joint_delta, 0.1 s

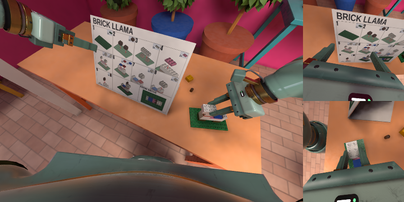R joints 112 77 -102 139 -102 74 -50, 378 -207 109, 1 43 -90, 100 -2 0, 31. L joints 59 66 -15 131 -131 98 -10, 518 274 251, 61 -35 -71, -50 -86 0, 110. Torso joints 181. Base. Camera 203 7 454, 47 4 -88, 9 -100 0

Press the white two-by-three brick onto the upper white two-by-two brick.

R497497498500494499505469 L506499497499499503499500 T499 B500500500
